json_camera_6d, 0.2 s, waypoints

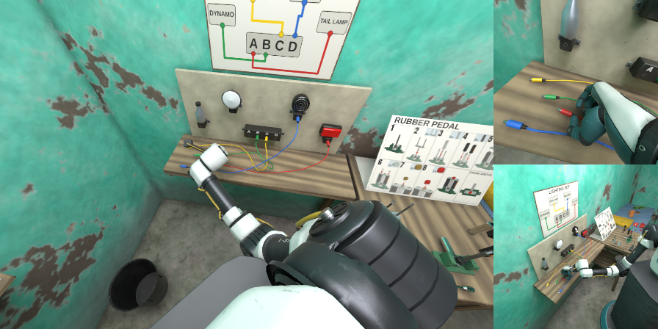R -166 -19 823, -40 46 79, 28 -76 58, 9, tips 17 30 106, 18 64 108, 7 43 74, -10 40 66, -22 39 60. Base. Head -41 48. Camera 639, 2 -64 -76
{"arm": {"position": [-0.166, -0.019, 0.823], "rotation": [-0.873, -0.456, -0.173, 0.282, -0.761, 0.585], "gripper": 0.009, "thumb": [0.017, 0.030, 0.106], "index": [0.018, 0.064, 0.108], "middle": [0.007, 0.043, 0.074], "ring": [-0.010, 0.040, 0.066], "little": [-0.022, 0.039, 0.060]}, "base": [0.000, 0.000, 0.000], "head": [-0.709, 0.839]}

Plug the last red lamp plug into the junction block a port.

{"arm": {"position": [-0.177, -0.009, 0.838], "rotation": [-0.878, -0.445, -0.179, 0.276, -0.774, 0.569], "gripper": 0.009, "thumb": [0.017, 0.030, 0.106], "index": [0.018, 0.065, 0.108], "middle": [0.007, 0.044, 0.073], "ring": [-0.010, 0.040, 0.066], "little": [-0.022, 0.039, 0.059]}, "base": [0.000, 0.000, 0.001], "head": [-0.703, 0.836]}
